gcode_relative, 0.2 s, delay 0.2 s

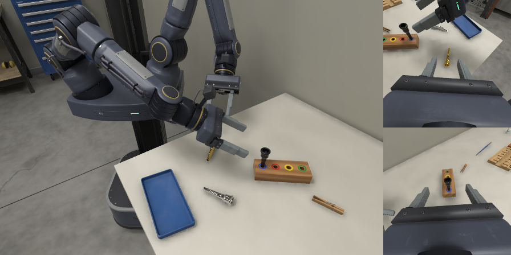R 448 435 127, 7 87 -48, 100 -9 -1, 92. L 293 379 111, 77 -17 -62, -22 -98 -1, 52. Camera 923 344 544, -78 -7 -62, -5 100 -5

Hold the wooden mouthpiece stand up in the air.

T1 G91 G1 X0.1 Y1.9 Z-4.6
